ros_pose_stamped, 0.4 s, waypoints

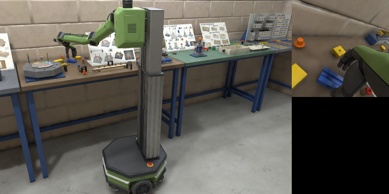R 417 -643 910, 1 -1 -100, -66 -75 0, 56, tips 15 11 124, 24 82 125, 7 82 125, -10 41 66. Base. Camera 422 1546 1472, -29 -87 -41, -95 30 3
pose: {position: {x: 0.4173, y: -0.6428, z: 0.9105}, orientation: {x: 0.935, y: -0.355, z: 0.008, w: 0.004}}
gripper: {position: 0.0557}
thumb: {thumb_x: 0.0149, thumb_y: 0.0112, thumb_z: 0.1243}
index: {index_x: 0.0242, index_y: 0.0818, index_z: 0.1251}
middle: {middle_x: 0.0066, middle_y: 0.0819, middle_z: 0.1250}
ring: {ring_x: -0.0101, ring_y: 0.0406, ring_z: 0.0663}
base: {forward: 0.0000, left: 0.0000, turn_left: 0.000}

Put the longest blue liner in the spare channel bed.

pose: {position: {x: 0.4170, y: -0.6418, z: 0.8845}, orientation: {x: 0.935, y: -0.355, z: 0.023, w: 0.009}}
gripper: {position: 0.0456}
thumb: {thumb_x: 0.0149, thumb_y: 0.0172, thumb_z: 0.1243}
index: {index_x: 0.0235, index_y: 0.0761, index_z: 0.1251}
middle: {middle_x: 0.0066, middle_y: 0.0768, middle_z: 0.1250}
ring: {ring_x: -0.0101, ring_y: 0.0395, ring_z: 0.0663}
